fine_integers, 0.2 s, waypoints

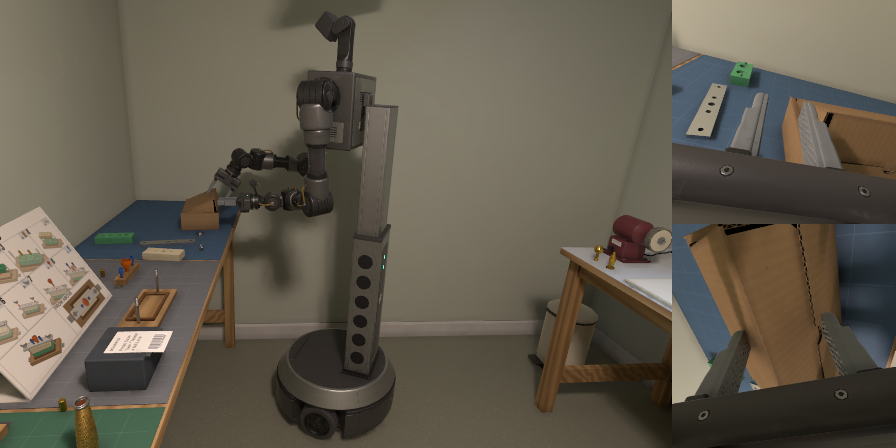R 601 46 112, 46 30 -84, -72 -43 -55, 67. L 487 187 137, 90 44 -2, 44 -90 2, 30. Base. Camera -428 1624 596, 27 -91 -31, -95 -30 6
60128,4617,11183,-22681,12777,-3622,6695,48718,18715,13716,-19892,-4835,-19569,3004,0,0,0

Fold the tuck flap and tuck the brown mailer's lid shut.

59750,4306,10316,-22720,12816,-3601,6658,48715,18683,13715,-19892,-4829,-19568,3004,-5,0,-1
